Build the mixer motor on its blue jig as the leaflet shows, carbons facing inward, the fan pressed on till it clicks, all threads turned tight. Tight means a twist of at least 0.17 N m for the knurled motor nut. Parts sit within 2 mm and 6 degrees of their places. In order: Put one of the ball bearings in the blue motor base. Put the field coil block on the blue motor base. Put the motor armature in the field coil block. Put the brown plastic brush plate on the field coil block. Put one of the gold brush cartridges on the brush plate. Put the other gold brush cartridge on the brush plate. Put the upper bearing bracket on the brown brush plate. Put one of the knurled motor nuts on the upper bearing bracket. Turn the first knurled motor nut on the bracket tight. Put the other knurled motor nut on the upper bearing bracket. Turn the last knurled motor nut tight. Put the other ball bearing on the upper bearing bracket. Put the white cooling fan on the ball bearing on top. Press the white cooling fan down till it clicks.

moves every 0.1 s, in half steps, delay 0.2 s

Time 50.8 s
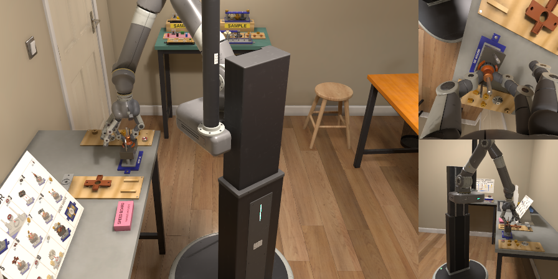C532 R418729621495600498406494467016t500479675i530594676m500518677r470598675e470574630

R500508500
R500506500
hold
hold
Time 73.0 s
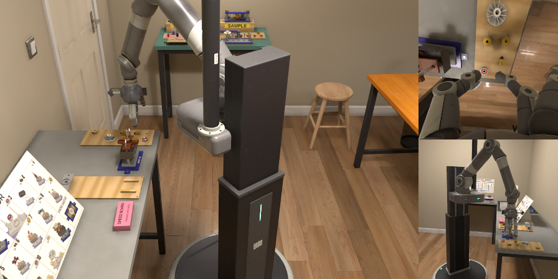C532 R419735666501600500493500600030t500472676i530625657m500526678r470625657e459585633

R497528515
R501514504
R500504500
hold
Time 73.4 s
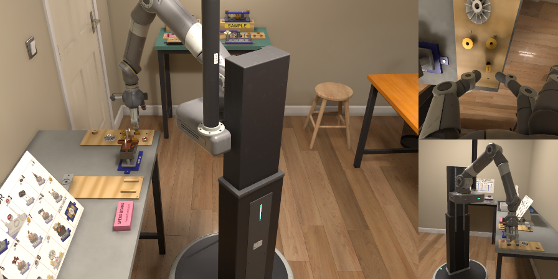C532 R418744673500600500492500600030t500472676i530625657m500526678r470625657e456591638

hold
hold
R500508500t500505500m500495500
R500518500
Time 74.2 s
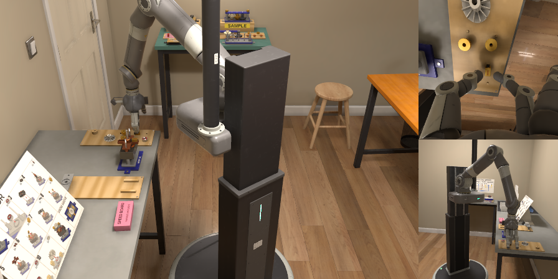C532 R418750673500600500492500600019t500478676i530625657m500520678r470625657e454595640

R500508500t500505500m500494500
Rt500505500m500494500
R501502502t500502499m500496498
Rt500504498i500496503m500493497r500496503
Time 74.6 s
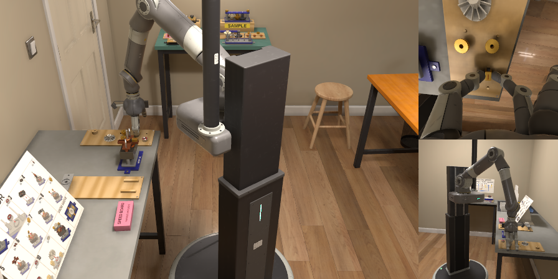C532 R418752673500600500492500600011t500482676i530625657m500516679r470625657e453597640

Ri500493506m500493496r500492507
Rt500506498i500493506m500491497
Ri500492506m500492497r500492506
R500500500i500492506r500493505
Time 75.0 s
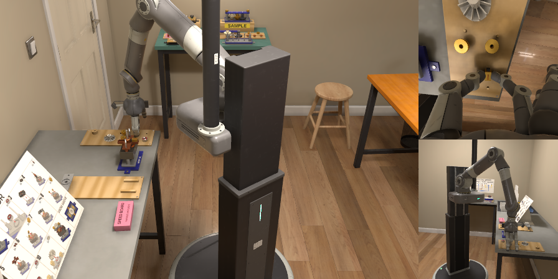C532 R418753673500600500492500600010t500482676i530619662m500515678r470619662e453597641

R502490499500496500500i500492506r500494504
R501478494500488500500i500492505r500492505
R498468481500468500500
R495460468500448500500i500496502r500493504
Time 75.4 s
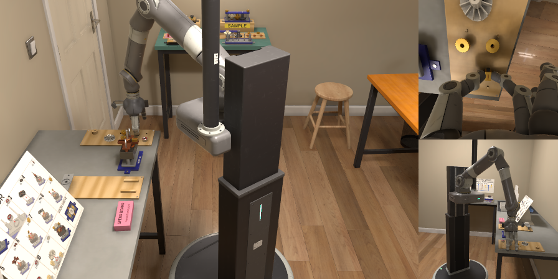C532 R418750672500600500488500599010t500482676i530610669m500515678r470611668e454595640

R495454458500432500500i500495503r500494503
R495452453499420498500
R493452449499416498500i500495502r500496502
R491452451498418501500
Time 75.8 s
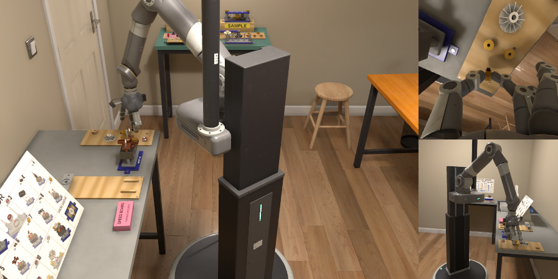C532 R417741664500600500441500581010t500482676i530603672m500515678r470603672e460587637

R494452451498418501500
R494452451499418498500
R493454449499418498500
R493454449498418501500
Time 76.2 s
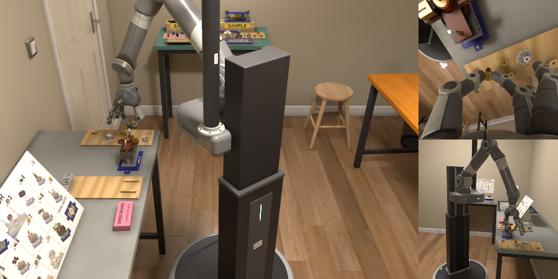C532 R415730653500600500404500529010t500482676i530600673m500515678r470601673e467579634

R494454451498418501500
R495454453499416498500
R491452451499416498500
R491452451498418501500
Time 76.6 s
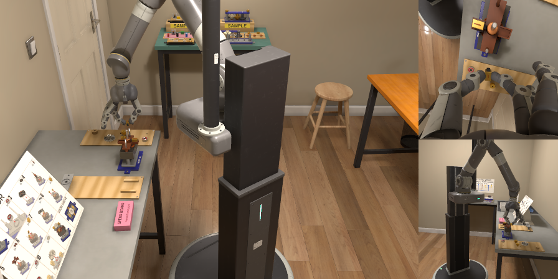C532 R413718640500600499410500457010t500482676i530600673m500515678r470601673e474573632

R494456451498418501500
R494460451498416501500
R493476449498418501500
R493498452500422500500
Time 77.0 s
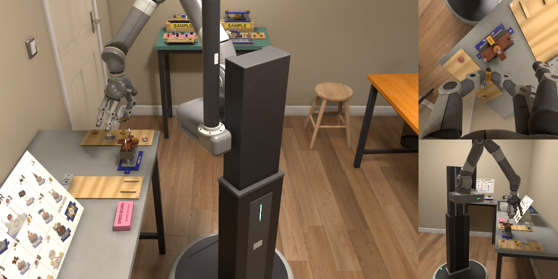C532 R412709629499600499454498411010t500482676i530600673m500515678r470601673e480568630

R495532461500436500500
R496560472498454501500
R498570484497474500500
R499562493500488500500
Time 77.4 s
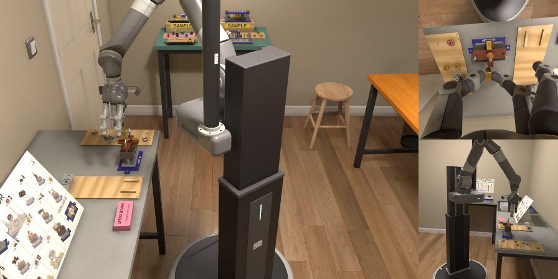C532 R411717621500600498496498400010t500482676i530600673m500515678r470601673e476572633

R500544497
R502526499
R501510502498500501500
R501502502
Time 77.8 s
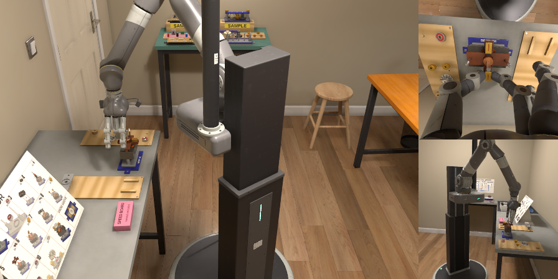C532 R411726620500600498499498400010t500482676i530600673m500515678r470600673e469578635

hold
hold
hold
hold
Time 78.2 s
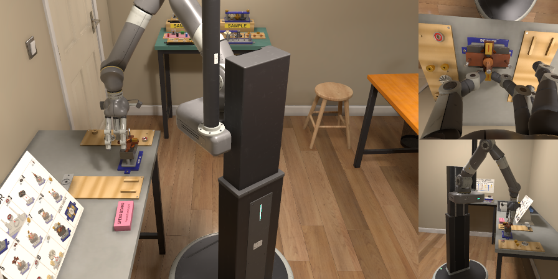C532 R411726620500600498499498400010t500482676i530600673m500515678r470600673e469578635

R501500502
R500504503499502498500
R500508503499504498500
R501508502
R502508499
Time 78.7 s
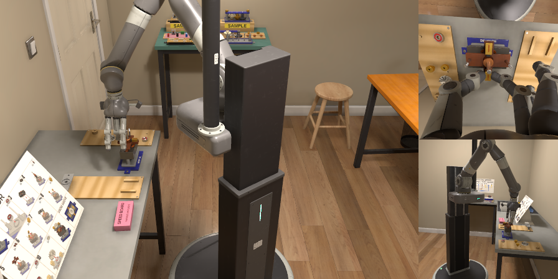C532 R411727621501600497497497400010t500482676i530600673m500515678r470600673e468579636

R502510499
R500510500
hold
hold
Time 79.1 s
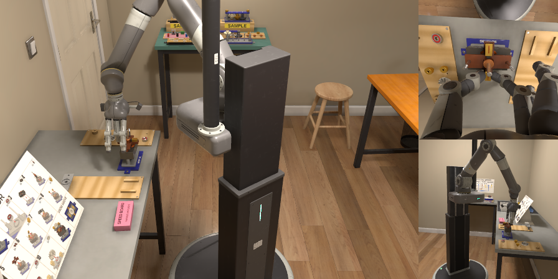C532 R411729621501600497497497400010t500482676i530600673m500515678r470600673e467580636

hold
R500502500
Rt500502499m500497499
Rt500499500m500501500
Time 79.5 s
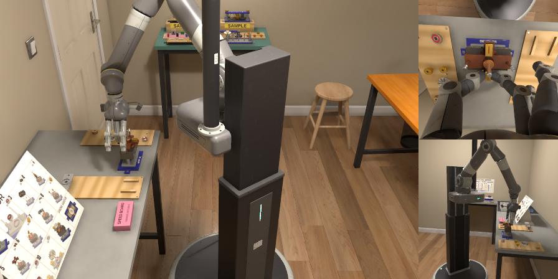C532 R411729621500600497497497400010t500482676i530600673m500515678r470600673e467580636

R501498502t500498500m500502500
R501486502t500497500m500503500
R499476498t500496500m500503500
R486478486t500491500i500509495m500509500r500509495
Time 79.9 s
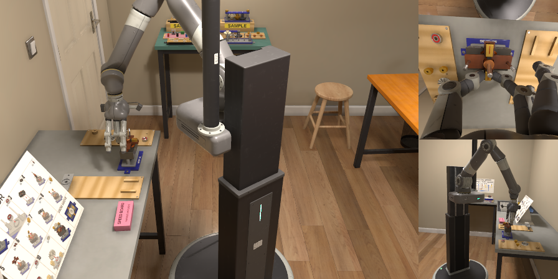C532 R411728621500600497497497400014t500480676i530600673m500517678r470600673e468579636

R470490468t500483500i500516490m500516500r500515491
R445502447t500477500i500518488m500523500r500516490
R428512429500502500500t500473500i500515490m500526500r500514489
R423516423500516500500t500472500i500510493m500527500r500510492
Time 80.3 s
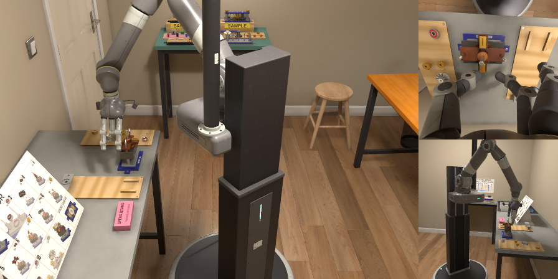C532 R402726612501600497497497400052t500462676i530616663m500537679r470615665e464580633

R426518423500534500500t500471499i500505496m500528499r500507494
R434516433498554501500t500476499m500522499
R446512445498574501500i500501499m500514499
R458508457501588502500i500503497r500501499
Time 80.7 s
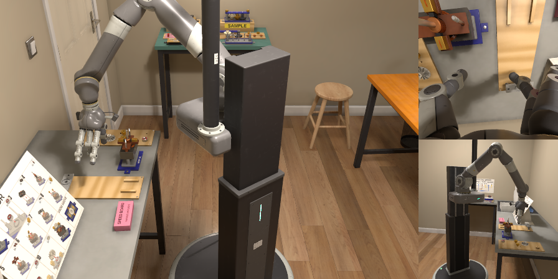C532 R388730598500600497472497404108t500434676i530622659m500565678r470623658e451588623

R467506465500596500500t500497500
R471506470500598500500
R472506474500598500500
R473506473500598500500i500504496
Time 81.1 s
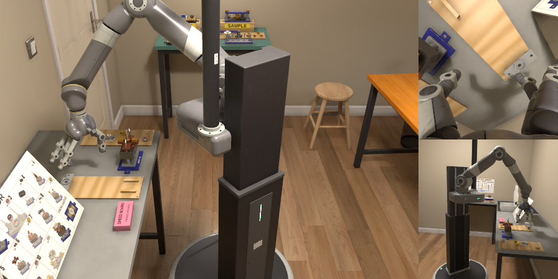C532 R378732588499600498411498455121t500427676i530622659m500571678r470624657e445590611

R476506473500600500500
R474506474501600502500
R473506473501600502500
R475506471500598500500
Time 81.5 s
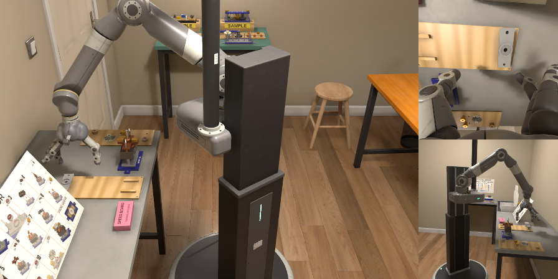C532 R373733583498600499402498521122t500426676i530622659m500571678r470624657e442592598

R473506473500598500500
R472508474500598500500
R474510474502594499500
R479514476500582500500
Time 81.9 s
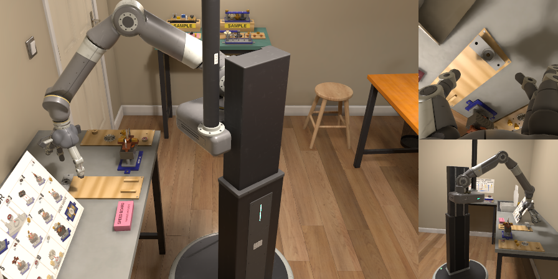C532 R367734577498600501445499583122t500426676i530622659m500571678r470624657e439597584

R482516481500566500500
R490518490500540500500
R495518497500518500500
R500512500
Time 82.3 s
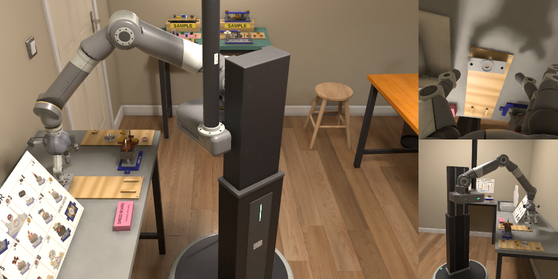C532 R363739573500600501494499600122t500426676i530622659m500571678r470624657e437603576

R500504500
hold
hold
hold
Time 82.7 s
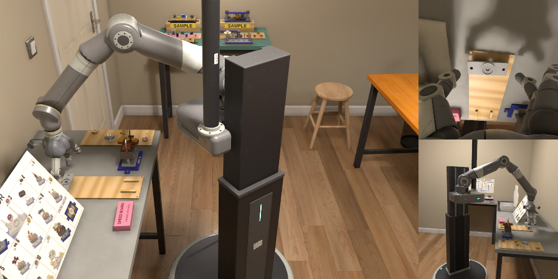C532 R363740573500600501495499600122t500426676i530622659m500571678r470624657e436604576

R500508500t500505500i500503498m500494500
R500518500
R500532500t500505500
R500538500m500494500
R500532500t500502500m500494500
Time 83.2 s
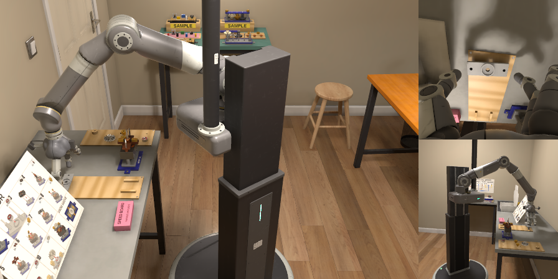C532 R363744573500600501494499600113t500430676i530624657m500566678r470624657e435607576

R500520500t500502500m500494500
Rt500504500m500494500
Rt500504500m500500501
Rt500502500m500501500
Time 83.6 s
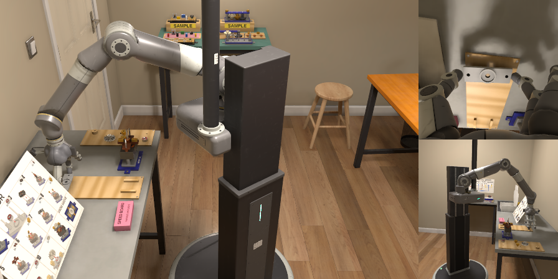C532 R363749573500600501494499600105t500432676i530624657m500560678r470624657e433610575

Rt500503500i500499501m500493500r500499501
R501500502t500506501i500493506m500485500r500494505
Rt500510501m500482500r500493506
Rt500511501i500492506r500492506
Rt500513500i500492506m500483499r500492506
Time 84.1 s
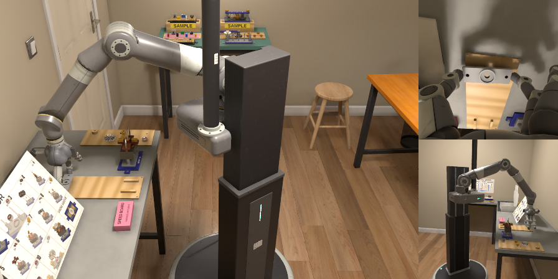C532 R363749573500600501494499600101t500433676i530620661m500558678r470620661e433610576

Ri500492506r500492506
Ri500492505r500492505
Ri500492505r500492505
R500498500t500511501i500492505r500492505
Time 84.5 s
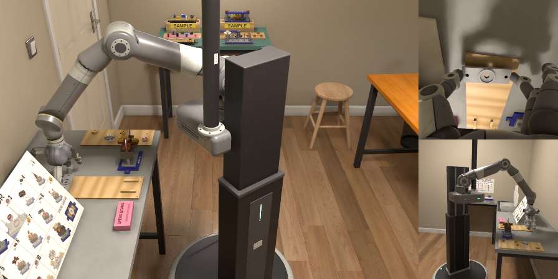C532 R363749573500600501494499600101t500434676i530612667m500558678r470612667e433610576

R502488503i500492505r500492505
R510476510i500492505r500492504e510474513
R531464526501502502500t500512500i500494503r500492504
R549456543
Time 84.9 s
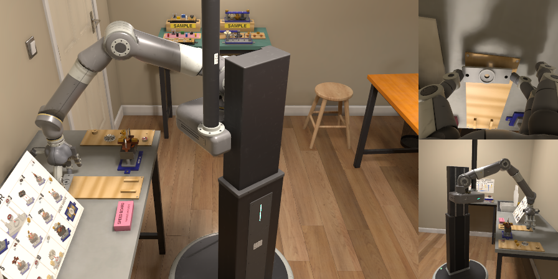C532 R364746574500600501494499600101t500434676i530601674m500558678r470601673e434608577

R565450556500502500500
R574446564499502498500t500511501i500498501r500498501
R578446569499504498500
R578446569
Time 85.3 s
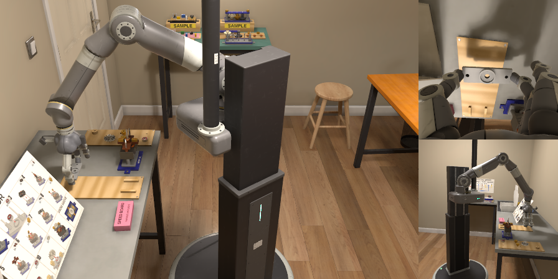C532 R375737584499600502496498600101t500435675i530597675m500558678r470596676e443592583

R579446567500502497500
R578446569500502497500
R578448569502504499500
R578448569
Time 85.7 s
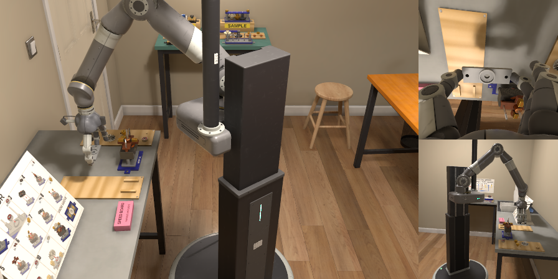C532 R392725599499600501498499600101t500434676i530596676m500558678r470595676e455577591

R576452567500502497500
R571458564
R557472552500502497500
R544484539
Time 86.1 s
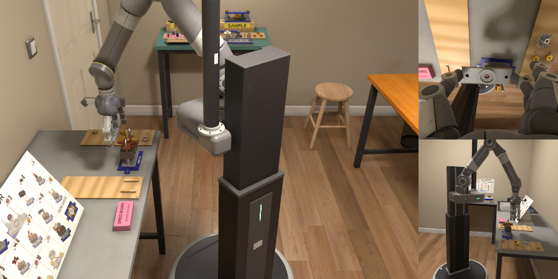C532 R410715614499600501500499600101t500434676i530596676m500558678r470595676e470566598

R525500521
R507510509
R502510503
R500504500500502500500
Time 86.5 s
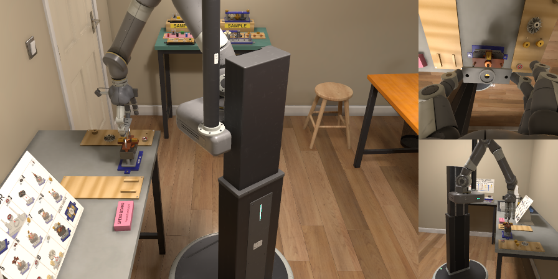C532 R418713621500600502501498600101t500434676i530596676m500558678r470595676e474564600

hold
hold
hold
hold
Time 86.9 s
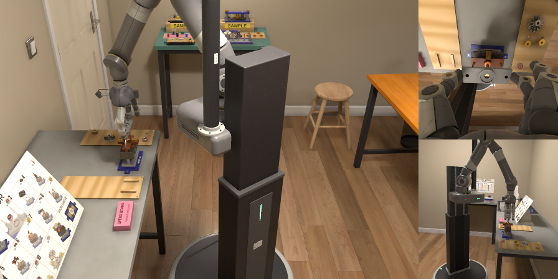C532 R418713621500600501502499600101t500434676i530596676m500558678r470595676e473565600

R500502503500498500500
R500506503
R500508503
R500506500
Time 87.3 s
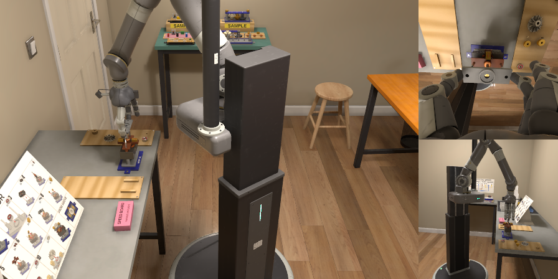C532 R418714621500600502501498600101t500434676i530596676m500558678r470595676e472565601

R502508499
R502510499
R500510500
R500510500
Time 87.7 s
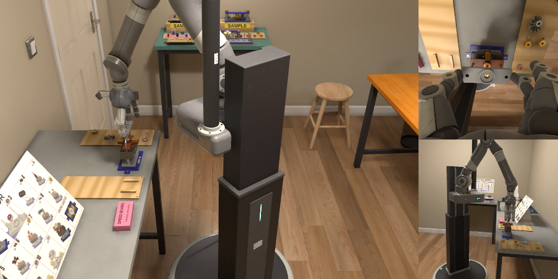C532 R418716621500600502501498600101t500434676i530596676m500558678r470595676e471566601

R500510500
R500510500
hold
hold
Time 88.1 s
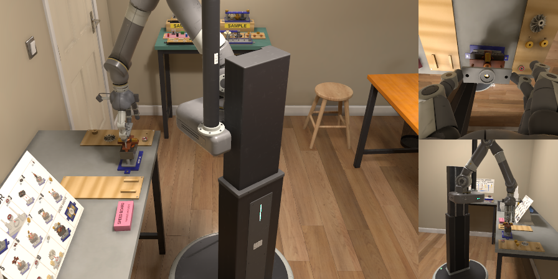C532 R418719621500600502501498600101t500434676i530596676m500558678r470595676e469567601

hold
R503516500
R501532502
R500532500
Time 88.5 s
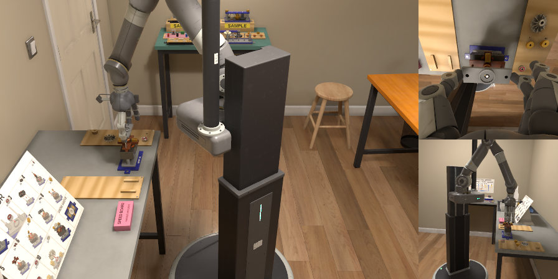C532 R418719621500600502501498600101t500434676i530596676m500558678r470595676e468568602

R500522500
R502512499501500502500
hold
hold
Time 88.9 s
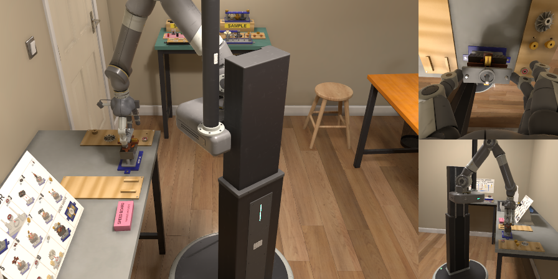C532 R418726621500600502501498600101t500434676i530596676m500558678r470595676e464571602

Rt500509500i500499500m500487500
Rt500503500m500496500
Rt500499500i500501500m500501500
Rt500498500i500501500m500502500
Rt500497500m500502500
hold
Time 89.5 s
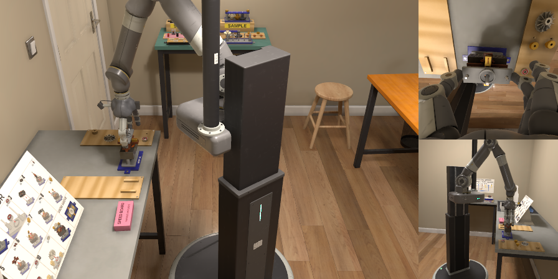C532 R418726621499600502501498600106t500431676i530596676m500561678r470595676e464571602

Rm500501500
Rt500497500i500509495m500506500r500510495
R500498500t500497500i500516491m500508500r500519490
R501482502i500520487m500507500r500519488
R501468502t500499500i500516489r500515490
R500464500i500513490r500506495
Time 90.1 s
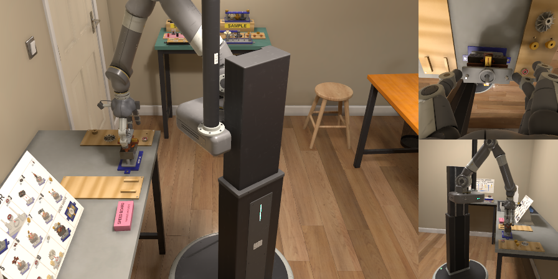C532 R418724621499600502501498600116t500429676i530610668m500568678r470613667e465570602

R500468500i500509493r500506495
R500482500i500506495r500506495
Rr500507494
R500500500
